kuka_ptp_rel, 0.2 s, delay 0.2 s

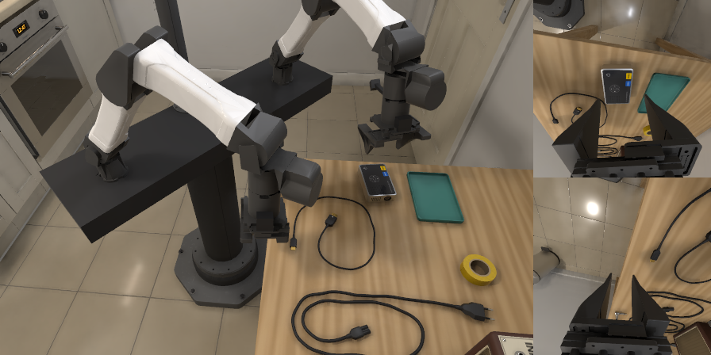R joints 18 37 76 63 101 60, 457 -166 79, 11 -16 -98, 67 74 -5, 34. L joints 14 38 70 59 87 -20, 499 195 103, 21 -10 -97, 56 83 3, 75. Camera 780 -448 681, -51 47 -72, 69 72 -2

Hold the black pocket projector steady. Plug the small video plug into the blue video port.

R: PTP_REL {A1 1.76, A2 3.89, A3 -3.58, A4 -0.08, A5 1.11, A6 4.77}
L: PTP_REL {A1 1.65, A2 6.53, A3 -8.61, A4 0.64, A5 -0.25, A6 -0.53}
